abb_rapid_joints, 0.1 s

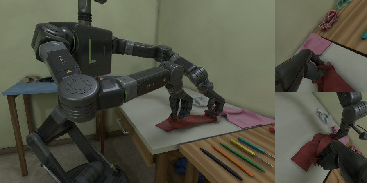R joints 62 29 -63 94 72 -66 -14, 489 -26 870, 0 0 -100, 36 93 0, 0, tips 14 39 125, 22 51 126, 2 49 126, -13 47 121, -28 49 109. L joints 86 21 -104 65 52 -62 82, 659 159 830, 0 0 -100, -93 -37 0, 2, tips 15 -33 125, 22 -50 126, 6 -50 126, -13 -47 122, -28 -88 110. Torso joints 280. Base. Camera 553 -667 1139, -34 90 -26, 93 36 4
T_ROB_R: MoveAbsJ [61.7,28.9,-62.7,94.2,71.7,-65.7,-14.1], vmax, fine, tool0;
T_ROB_R: g_MoveTo 0.0;
T_ROB_R: Set_thumb [14.2,38.6,124.8];
T_ROB_R: Set_index [21.6,50.7,125.8];
T_ROB_R: Set_middle [2.1,48.6,125.8];
T_ROB_R: Set_ring [-12.7,46.8,121.2];
T_ROB_R: Set_little [-28.0,49.3,109.1];
T_ROB_L: MoveAbsJ [86.1,21.1,-104.1,65.0,52.4,-61.5,82.1], vmax, fine, tool0;
T_ROB_L: g_MoveTo 2.4;
T_ROB_L: Set_thumb [15.2,-32.6,125.0];
T_ROB_L: Set_index [22.2,-50.0,125.6];
T_ROB_L: Set_middle [6.0,-50.1,125.6];
T_ROB_L: Set_ring [-12.6,-47.0,121.6];
T_ROB_L: Set_little [-28.0,-88.3,109.6];
Set_torso [280.4];
Set_base [0.0,0.0,0.0];

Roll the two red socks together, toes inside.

T_ROB_R: MoveAbsJ [61.7,27.3,-63.6,98.6,66.8,-66.7,-5.2], vmax, fine, tool0;
T_ROB_R: Set_thumb [19.0,72.9,107.7];
T_ROB_R: Set_index [18.7,29.9,115.5];
T_ROB_R: Set_middle [5.2,37.8,119.7];
T_ROB_R: Set_ring [-12.6,47.6,122.0];
T_ROB_R: Set_little [-28.0,49.2,109.1];
T_ROB_L: MoveAbsJ [86.1,21.0,-104.1,64.9,52.4,-61.5,82.1], vmax, fine, tool0;
T_ROB_L: g_MoveTo 0.0;
T_ROB_L: Set_thumb [19.0,-68.2,108.4];
T_ROB_L: Set_index [18.4,-30.0,115.6];
T_ROB_L: Set_middle [5.2,-40.2,120.4];
T_ROB_L: Set_ring [-12.5,-47.2,121.7];
T_ROB_L: Set_little [-27.0,-88.6,109.4];
